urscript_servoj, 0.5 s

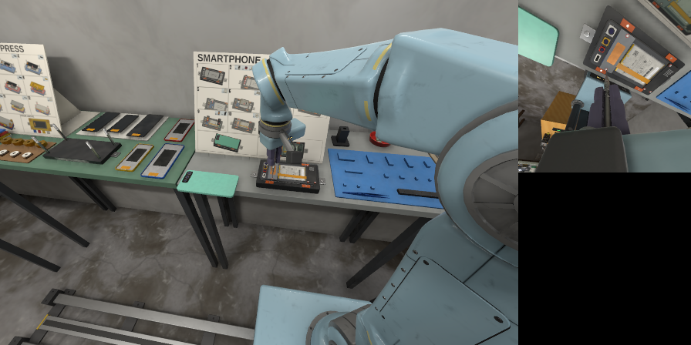R joints -26 4 8 104 -26 86 -32, 381 213 99, 1 0 -100, 66 -75 0, 7. Torso joints 257. Base. Head 8 46. Camera 19 195 426, 69 10 -72, 14 -99 0
servoj([-0.4588, 0.0634, 0.1344, 1.8125, -0.4452, 1.4942, -0.5618])
rq_move(230)
set_torso([0.257])
set_base([0.000, 0.000, 0.0000])
set_head([0.1405, 0.8022])

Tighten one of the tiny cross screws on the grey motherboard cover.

servoj([-0.4986, 0.0762, 0.0977, 1.8138, -0.4514, 1.4816, 0.4398])
rq_move(253)
